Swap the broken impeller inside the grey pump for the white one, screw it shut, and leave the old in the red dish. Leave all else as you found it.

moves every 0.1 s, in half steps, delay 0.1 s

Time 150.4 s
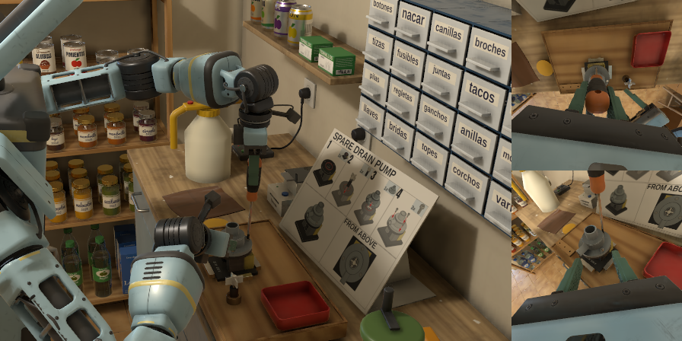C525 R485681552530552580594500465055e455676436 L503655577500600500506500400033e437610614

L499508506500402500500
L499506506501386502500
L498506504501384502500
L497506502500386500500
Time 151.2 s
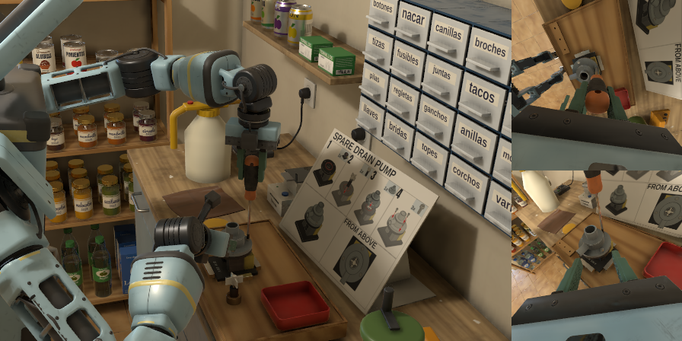C525 R485681552530552580594500465055e455676436 L502655578500600501600500491033e437609616

L496506498500386500500e496490505
L498506497500386500500
L497506495500386500500
L497506495502386499500
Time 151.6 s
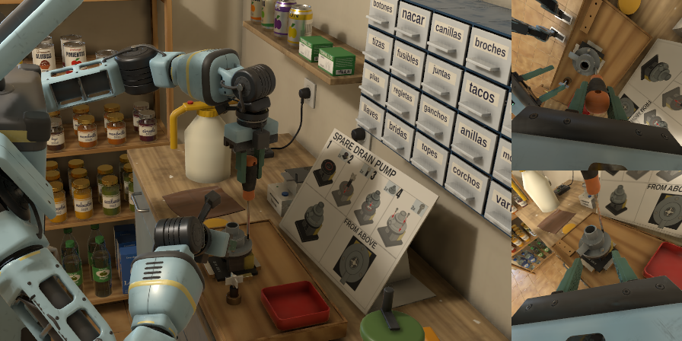C525 R485681552530552580594500465055e455676436 L501655578499600501572500570033e436607616

L498506494502386499500
L501506494500384500500
L501506494502384499500
L501506494502382499500
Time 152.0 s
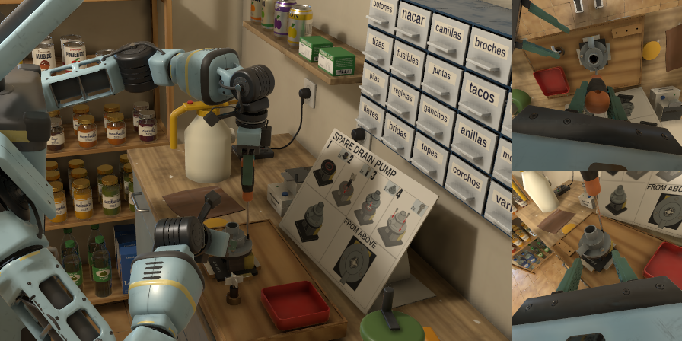C525 R485681552530552580594500465055e455676436 L501655577499600500494499600033e436605616

L504506495502380499500
L505506497502380499500
L506506498502382499500
L506506498502382499500
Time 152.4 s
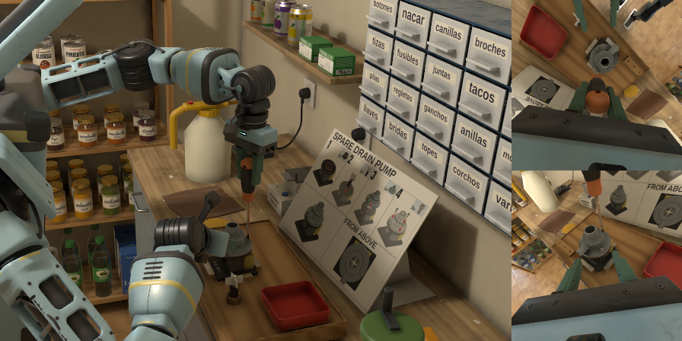C525 R485681552530552580594500465055e455676436 L501654575499600500418499558033e436604614

L506506498502380499500
L504502500502402499500
L503496501500450500500
L501492502500508500500
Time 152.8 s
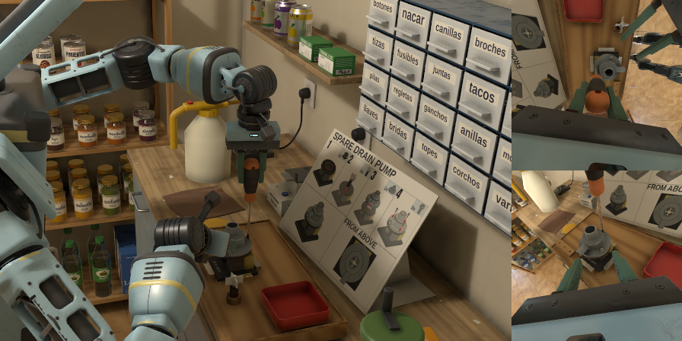C525 R485681552530552580594500465055e455676436 L502654575500600500402500479033e436602613

L498492501500566500500
L494498502500604500500
L494502502498616501500
L495500503498618501500
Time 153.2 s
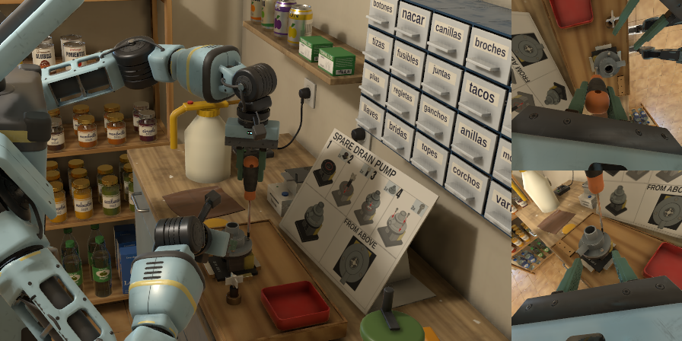C525 R485681552530552580594500465055e455676436 L502653575500600501400500507033e436602614

L498500504498618501500e497502507
L498500504498616501500
L499500506499614498500
L499500506499614498500
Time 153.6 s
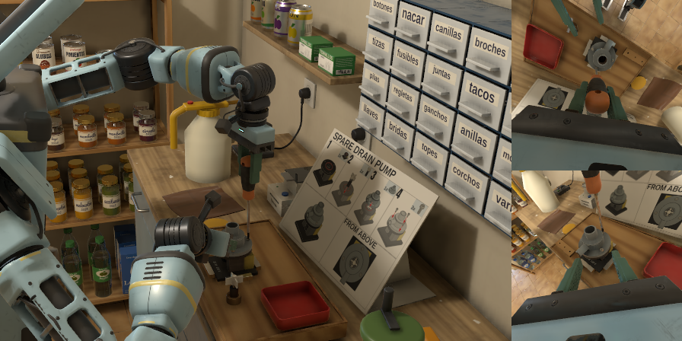C525 R485681552530552580594500465055e455676436 L501653576499600500452499588033e436604615

L500500504498614501500
L500502504498614501500
L502502503500612500500
L503500505500612500500
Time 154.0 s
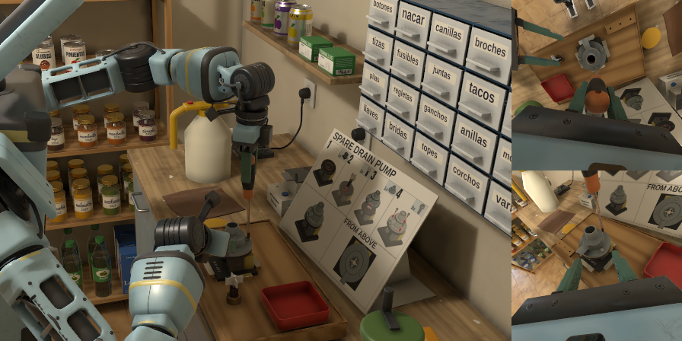C525 R485681552530552580594500465055e455676436 L501653577500600500535500594033e436606617

L504500502498614501500
L506500501498614501500
L506500501500612500500
L504500500500612500500
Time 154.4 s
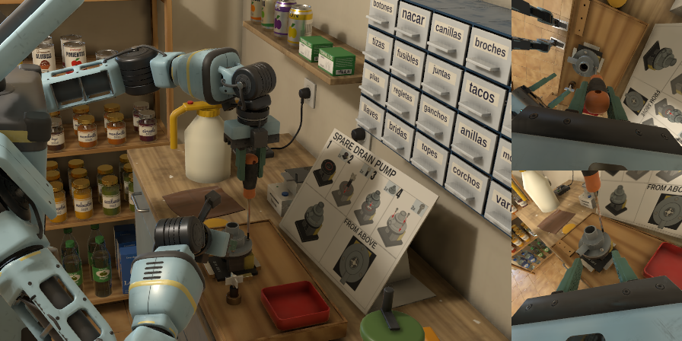C525 R485681552530552580594500465055e455676436 L502654578499600500594500535033e436608616

L503500498498612501500
L503502498498614501500
L503500498498612501500
L503500498500612500500
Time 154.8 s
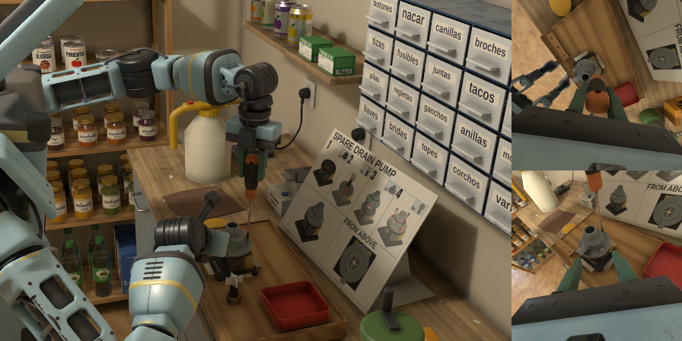C525 R485681552530552580594500465055e455676436 L503654578499600500593501462033e437609615

L502500496499616498500
L501500494498616501500
L500504496500582500500
L501512497500534500500
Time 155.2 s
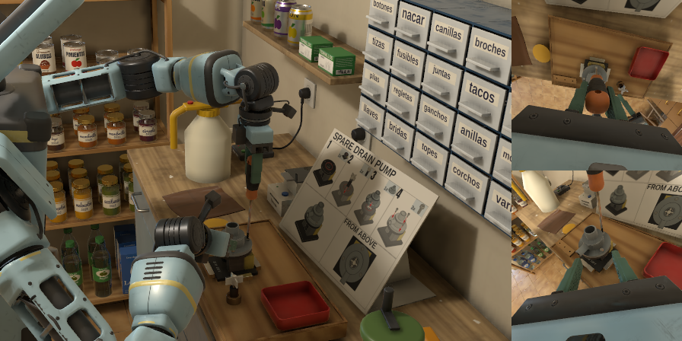C525 R485681552530552580594500465055e455676436 L503654577500600500521500402033e438610614

L500512500500508500500
hold
hold
hold
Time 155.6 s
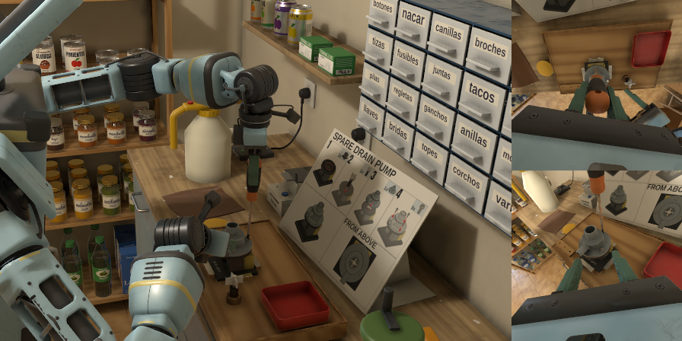C525 R485681552530552580594500465055e455676436 L503655577500600501505501400033e438611614

L499506503501450502500
L500506504501400502500
L499506506500384500500e497492502
L498506504500384500500
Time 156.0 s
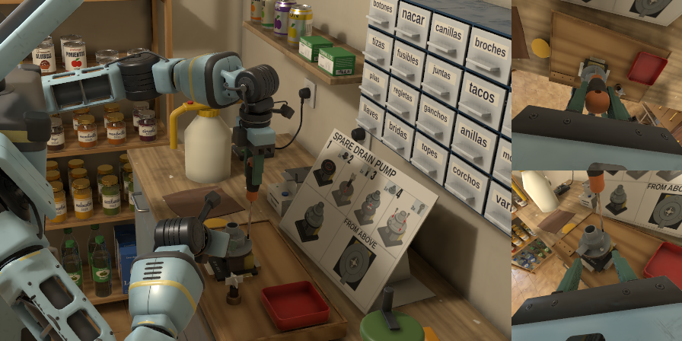C525 R485681552530552580594500465055e455676436 L503655577500600501550501413033e438611614

L496506505500384500500
L497506502500386500500
L497506502500386500500
L496506500500386500500
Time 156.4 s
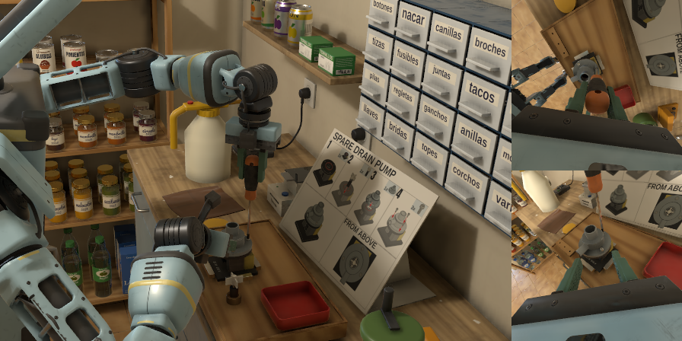C525 R485682552529552580594500465055e455676436 L503655578500600501598500481033e437609615

L496506500500386500500
L496506498500384500500
L496506498502386499500
L497506495502386499500
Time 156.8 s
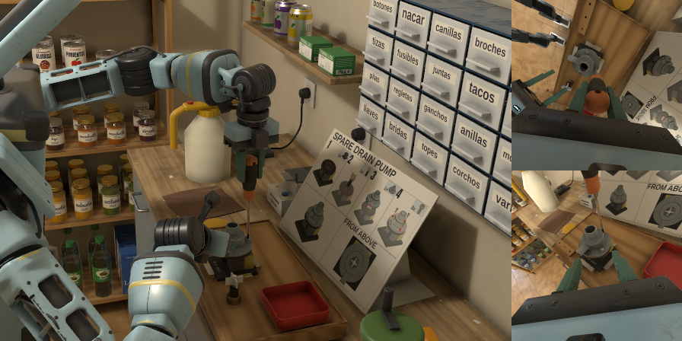C525 R485681552530552580594500465055e455676436 L501655578499600500579500562033e436608616

L498506497502386499500
L500504496502386499500
L500504496502384499500
L501504494502384499500
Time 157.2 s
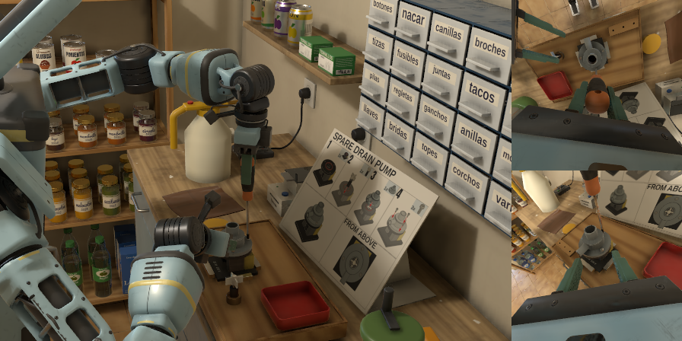C525 R485681552530552580594500465055e455676436 L501654577499600500516500599033e436607616

L501504494502386499500e500486496
L504504495502384499500
L504504495502380499500
L505504497502378499500
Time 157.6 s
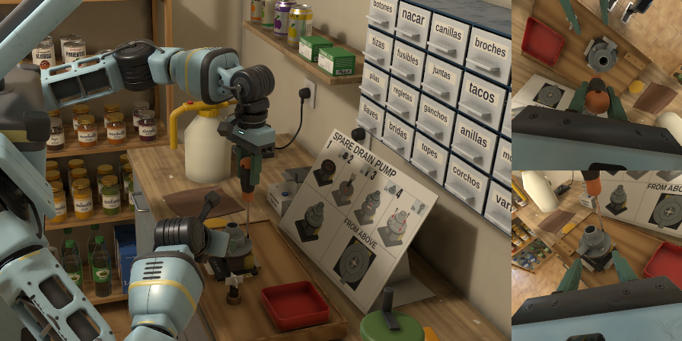C525 R485681552530552580594500465055e455676436 L501654576500600500427499569033e436604615

L506504498500380500500
L507504500500380500500
L506502498503398501500
L503496498503444501500
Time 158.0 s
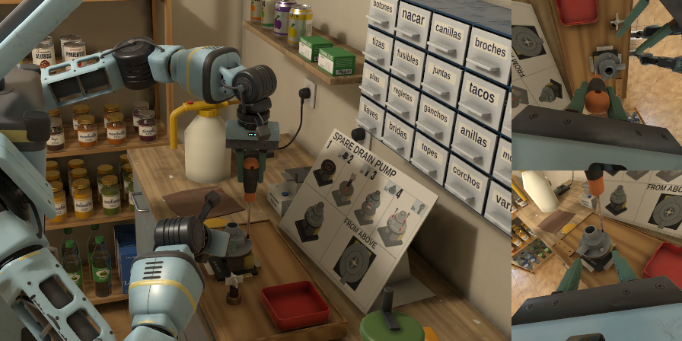C525 R485681552530552580594500465055e455676436 L502654575500600500401500487033e436602613

L500492500500502500500
L497492502497562499500
L495498503498602501500
L495500503500616500500
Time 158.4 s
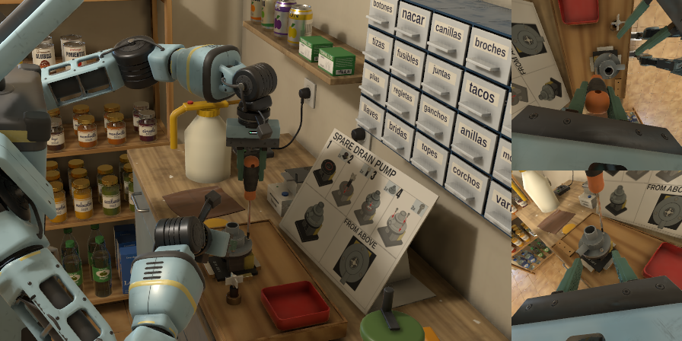C525 R485681552530552580594500465055e455676436 L502653575500600500400500505033e436602613

L495500503500616500500
L495500503498618501500
L496500505498618501500
L499500506497616499500
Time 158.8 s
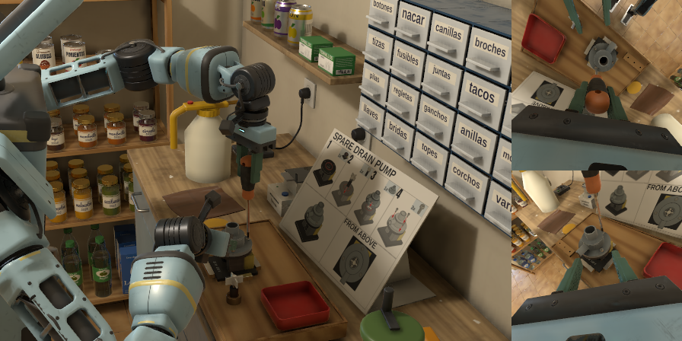C525 R485681552530552580594500465055e455676436 L501653576499600501432499574033e436604615

L499500506497612499500
L500500504500612500500
L503500505500612500500
L502502503498612501500
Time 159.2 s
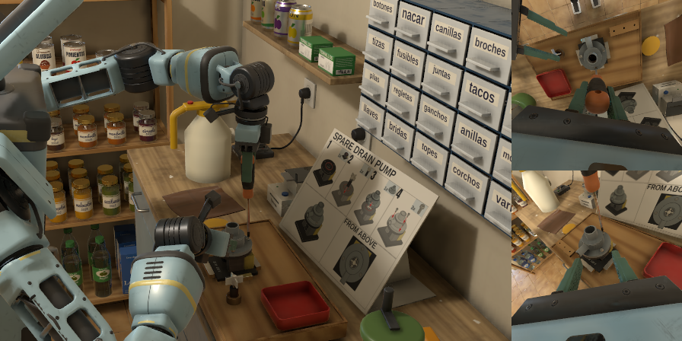C525 R485681552530552580594500465055e455676436 L501653577500600500512500599033e436606616

L503502505498614501500
L505500504500614500500
L506500501499612498500
L504500500498612501500
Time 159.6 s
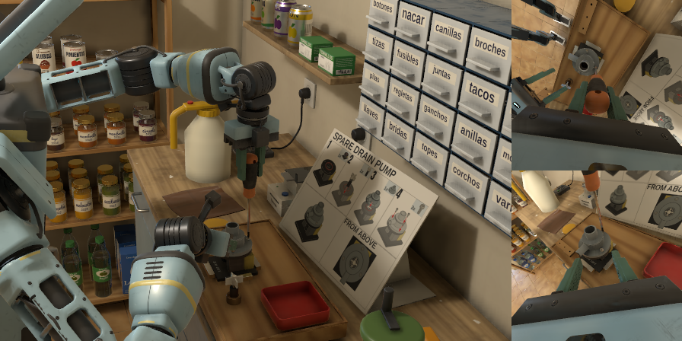C525 R485681552530552580594500465055e455676436 L502653578500600501588500547033e436608616

L504500500498612501500
L506500498500612500500
L504500500500612500500
L503500498498612501500
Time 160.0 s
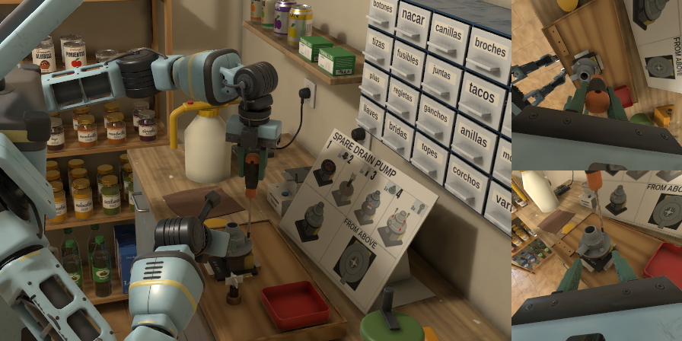C525 R485681552530552580594500465055e455676436 L503653578500600501593500464033e437609615

L504500495498612501500
L503502493500616500500
L501502494500618500500
L500504496498586501500
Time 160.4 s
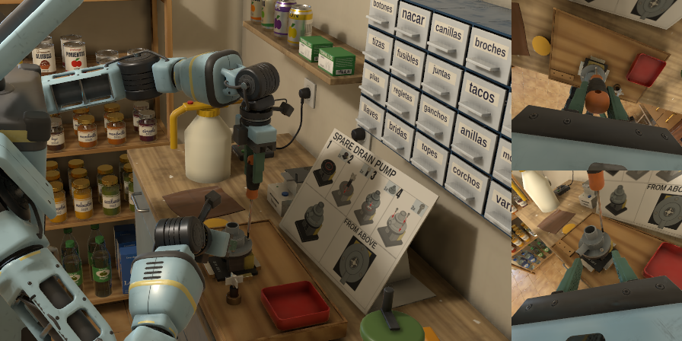C525 R485681552530552580594500465055e455676436 L504654577500600501533501406033e438610614

L499510498498538501500
L500510500500510500500
L500508500
hold
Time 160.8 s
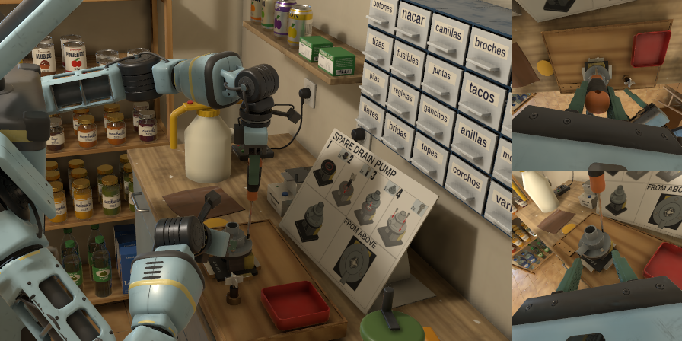C525 R485681552530552580594500465055e455676436 L504654577500600501505501400033e438611614

hold
L499508503500448500500e499496506
L499506506500400500500e497494507
L499504506500386500500
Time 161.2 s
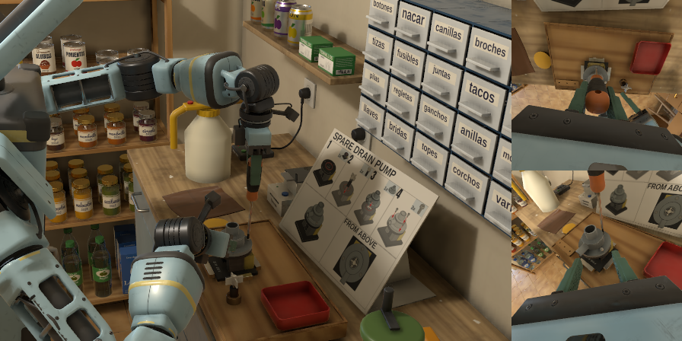C525 R485682552529552580594500465055e455676436 L504655577500600501520501402033e438610614

L497504507500384500500
L496504505500384500500
L495504503500384500500
L494504502503384501500e494478506
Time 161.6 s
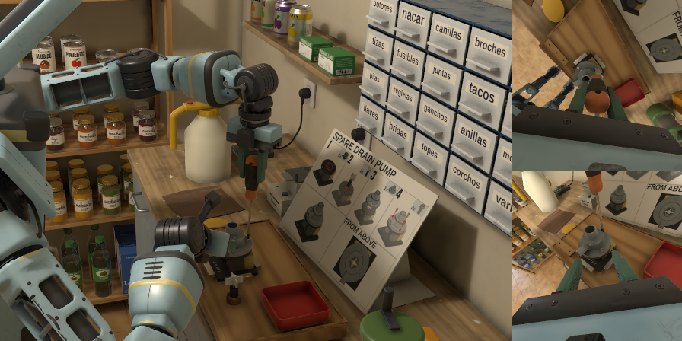C525 R485681552530552580594500465055e455676436 L503654578500600500587500451033e437610615

L494504502501384502500
L496504500500386500500
L494504499502386499500
L495504496503386501500
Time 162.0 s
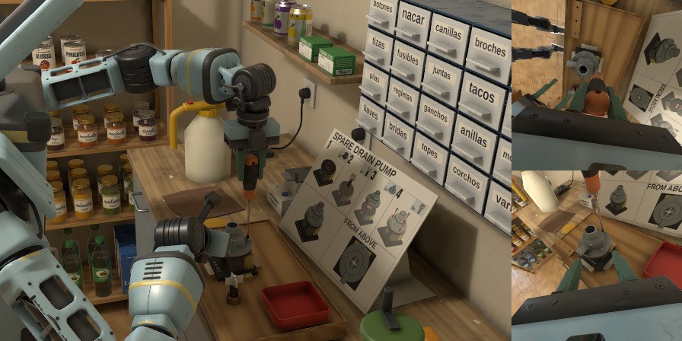C525 R485681552530552580594500465055e455676436 L502654578500600500590500543033e436606617

L495504496503386501500e496488498
L495504496502386499500
L498504497500386500500
L500504496501386502500
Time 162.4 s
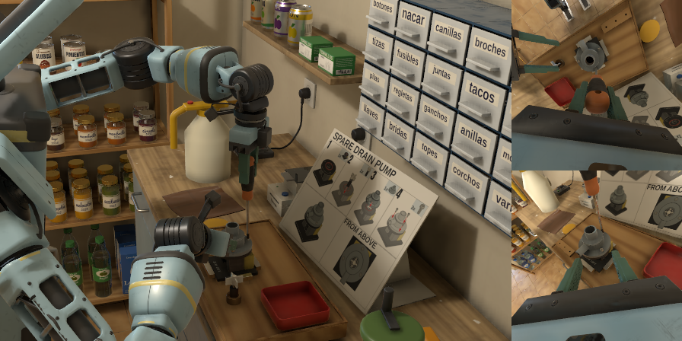C525 R485681552530552580594500465055e455676436 L501654577500600500526500597033e435603617

L500504493503382501500
L500504493503382501500
L501504494503382501500
L504504495501380502500e499486487
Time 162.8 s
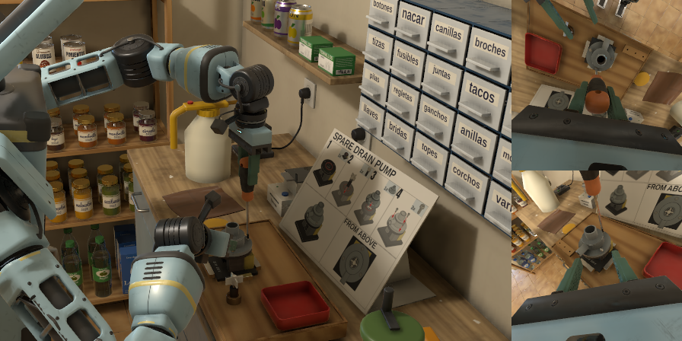C525 R485681552530552580594500465055e455676436 L501654576500600500442500582033e435602615

L505504497500380500500
L505504497503382501500
L506504498503380501500
L504502500501404502500
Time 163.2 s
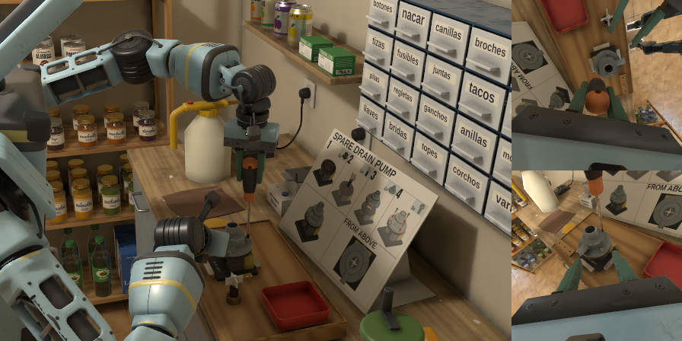C525 R485681552530552580594500465055e455676436 L502654575500600500400500506033e435599612

L503496501500450500500
L500492500500508500500
L496492500500568500500
L494496502498604501500
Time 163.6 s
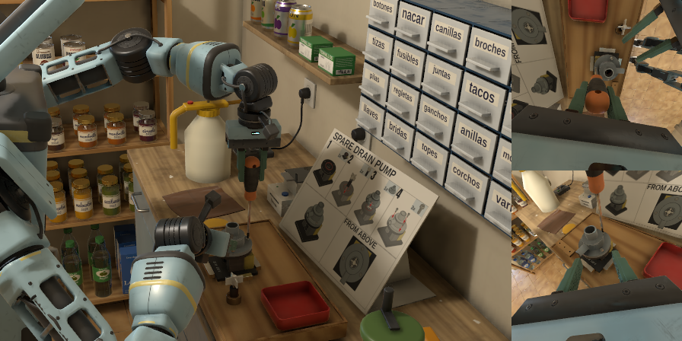C525 R485681552530552580594500465055e455676436 L503653575500600500402500479033e435597611

L494500502498616501500
L496500505500618500500
L496500505499620498500
L496500505498618501500
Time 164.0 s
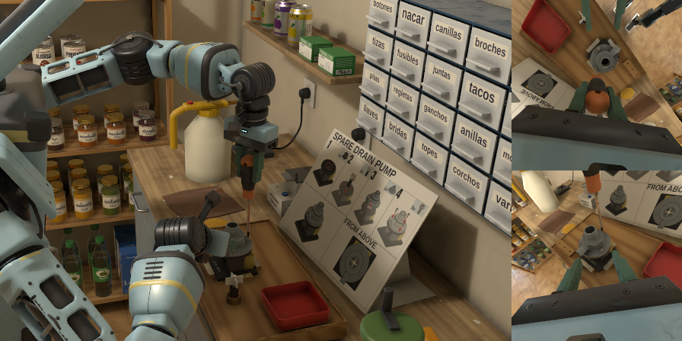C525 R485681552530552580594500465055e455676436 L501653576500600501426500567033e435600614

L497500507498618501500
L500500507498616501500
L502502506498614501500
L500500504498614501500e499504503
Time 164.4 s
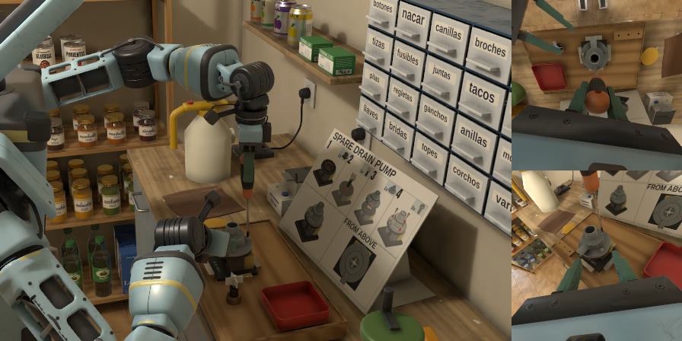C525 R485681552530552580594500465055e455676436 L501653577499600500506500600033e435602616

L503500505499612498500
L505500504499612498500
L504502502498614501500
L506500501498614501500
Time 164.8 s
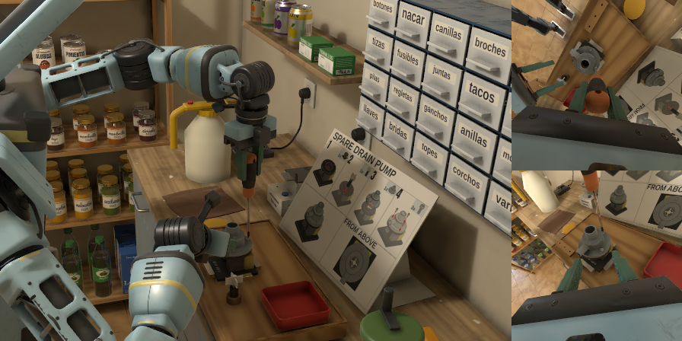C525 R485681552530552580594500465055e455676436 L501653578500600500579500561033e435604617

L507500500500612500500
L506500498500614500500
L503500498498612501500
L506500498498612501500
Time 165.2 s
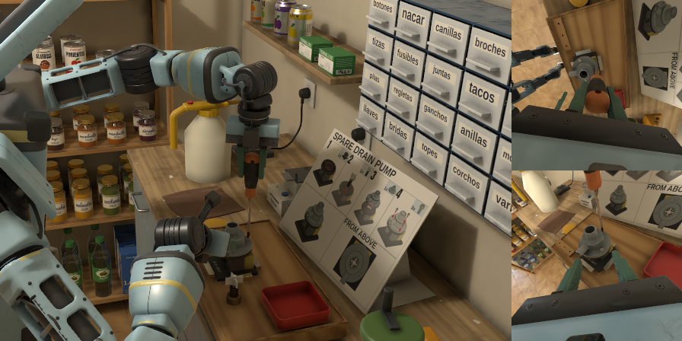C525 R485681552530552580594500465055e455676436 L503653578500600501598500480033e436606615

L505500497500612500500
L504500495500614500500
L501500494498616501500
L501502494498614501500
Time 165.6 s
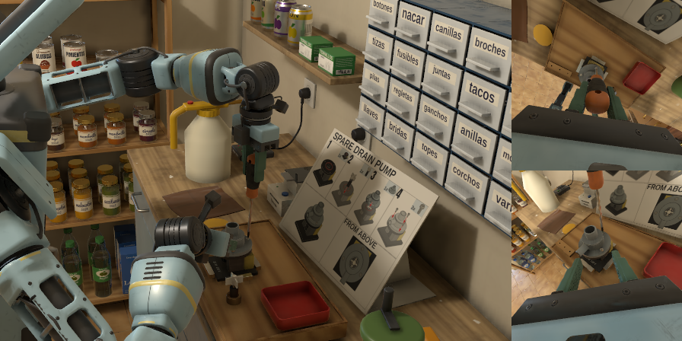C525 R485681552530552580594500465055e455676436 L504653577500600501549501413033e437608614

L500506496500578500500
L499510498500532500500
L500510500
hold
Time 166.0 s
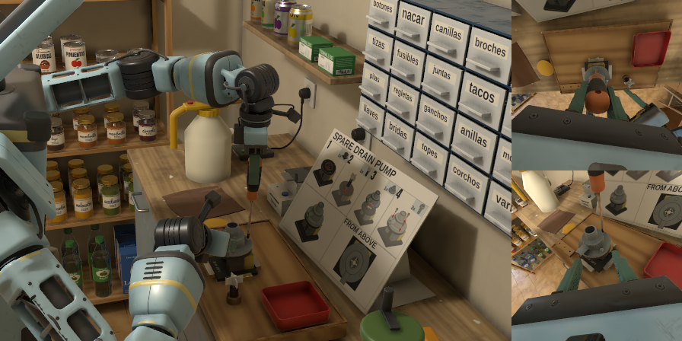C525 R485681552530552580594500465055e455676436 L504654577500600500505500400033e437609614

hold
hold
L499506503500450500500
L499504506500400500500e496492505
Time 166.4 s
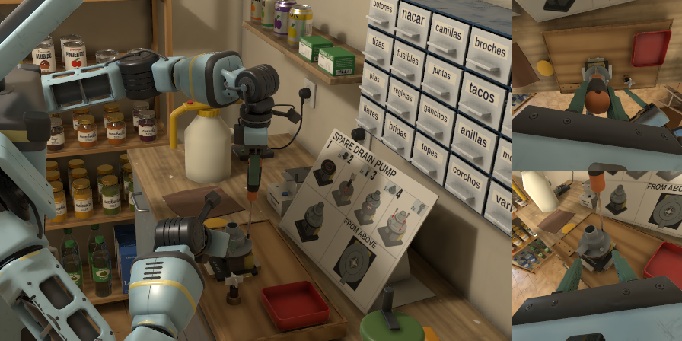C525 R485682552530552580594500465055e455676436 L504654577500600501510501400033e438609614

L499504506500384500500
L499504506500384500500
L496504505500384500500
L495504503502386499500
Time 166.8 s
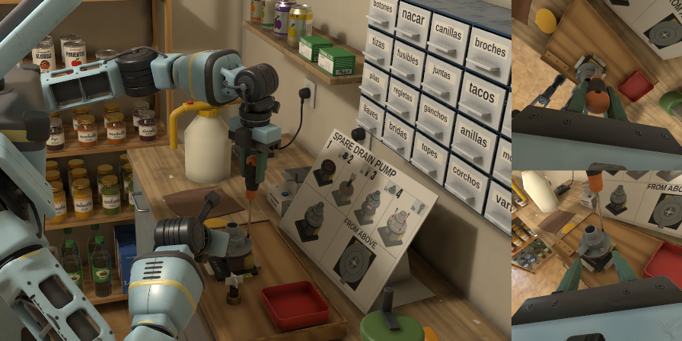C525 R485681552530552580594500465055e455676436 L503654578500600500582500442033e437608615

L495504503502386499500
L495504503500386500500
L496504500500386500500
L494504499503386501500
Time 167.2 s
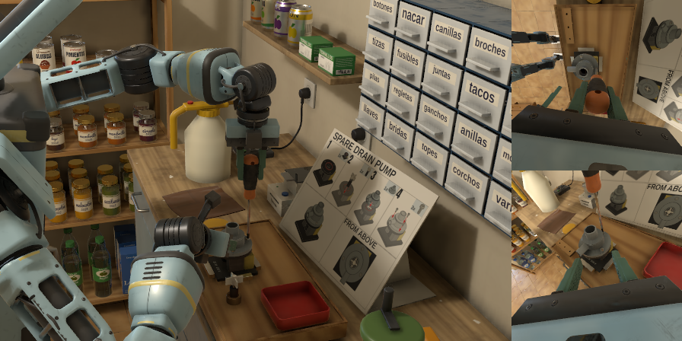C525 R485681552530552580594500465055e455676436 L502654578500600500597500523033e436607616

L495504496503386501500
L495504496503386501500e496486500
L495504496502386499500
L497504495500384500500
